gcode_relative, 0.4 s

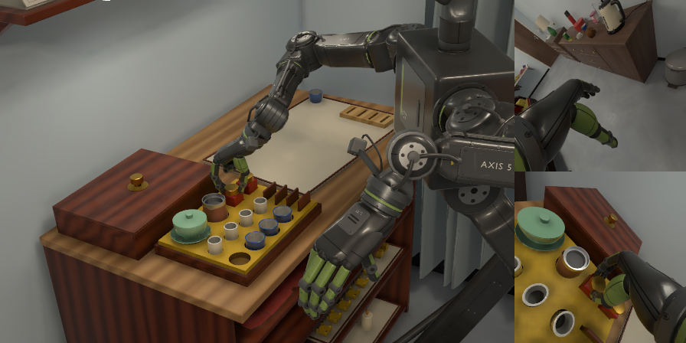R 477 -210 876, 2 1 -100, 93 -36 2, 29, tips 15 23 124, 24 66 125, 7 67 125, -10 43 56, -22 42 51. L 341 490 1097, 0 0 -100, -92 -38 0, 96, tips 15 12 123, 21 -106 124, 4 -106 125, -13 -107 122, -28 -104 102. Base. Camera 497 1296 1750, -5 -87 -49, -99 9 -6

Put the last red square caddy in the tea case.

T1 G91 G1 X0.0 Y0.0 Z0.0 A0.0 B0.0 C0.0 S44.2
T1 M100 (thumb) -1.0 -29.0 5.4
T1 M100 (index) 2.5 21.9 4.0
T1 M100 (middle) 0.3 18.2 3.7
T1 M100 (ring) 0.1 -1.3 2.2
T1 M100 (little) -0.4 -1.0 1.0
